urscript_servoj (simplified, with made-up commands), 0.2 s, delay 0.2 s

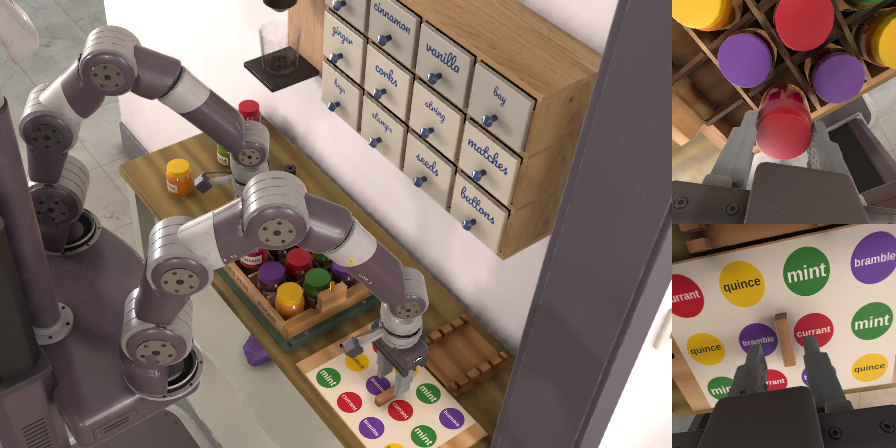R joints 31 17 28 95 1 40 -32, 392 -388 59, 1 1 -100, 0 -100 -1, 36. L joints -34 7 24 104 0 45 -11, 349 -7 113, 0 0 -100, -71 -70 0, 47. Torso joints 545. Base. Camera -298 -1073 1357, 45 56 -70, 81 -59 4
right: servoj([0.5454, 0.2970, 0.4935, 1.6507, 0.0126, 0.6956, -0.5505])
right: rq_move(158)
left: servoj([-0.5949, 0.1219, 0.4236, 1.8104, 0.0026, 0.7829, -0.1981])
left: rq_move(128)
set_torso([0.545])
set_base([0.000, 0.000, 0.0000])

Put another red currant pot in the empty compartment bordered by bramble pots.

right: servoj([0.5456, 0.2991, 0.4945, 1.6504, 0.0128, 0.6940, -0.5508])
left: servoj([-0.5946, 0.1731, 0.4777, 1.8154, 0.0036, 0.6727, -0.1990])
left: rq_move(155)
set_base([0.000, 0.000, -0.0003])
